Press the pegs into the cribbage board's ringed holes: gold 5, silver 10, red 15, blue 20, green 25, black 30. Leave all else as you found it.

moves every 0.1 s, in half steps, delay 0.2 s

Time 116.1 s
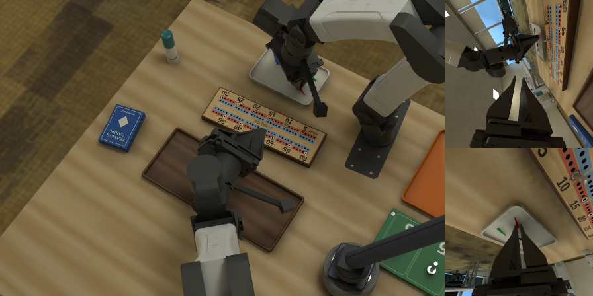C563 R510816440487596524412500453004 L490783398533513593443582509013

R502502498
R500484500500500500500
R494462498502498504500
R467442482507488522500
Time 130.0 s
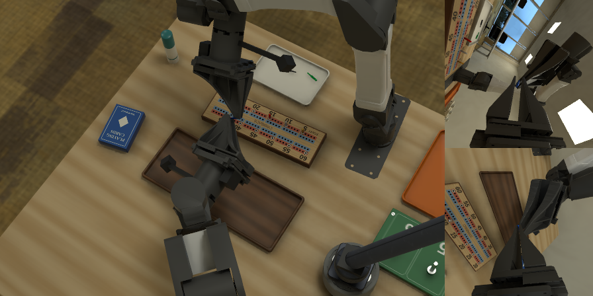C563 R479777402479569430458430443004 L477777403557487581462408512009

L498504500
hold
hold
R500498496500500500513
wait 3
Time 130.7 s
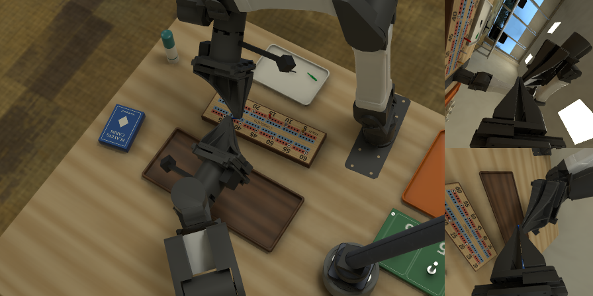C563 R479777401479569431458430443016 L476777403557487581463408512001

R502500500504504504500 L502504498496496496500
R500502502509512513500 L504504498491488487500
R500502500517522519500 L502502496483478479500
R500502500521530523500 L504498494479472473500
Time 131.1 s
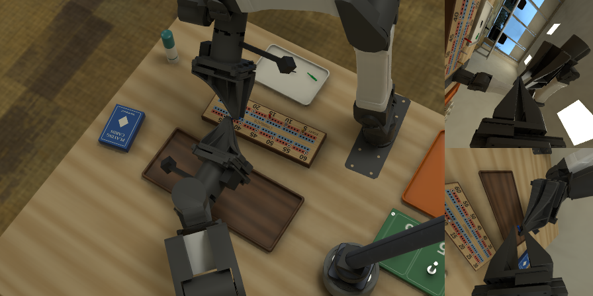C563 R479777402474570433458430442017 L477778403554488583459410513001

R500502500525534527500 L504496494478468469500
R500502498524536529500 L504498496476464467500
R498502498524536529500 L504500496474464467500
R498502500524536529500 L504498496476464467500
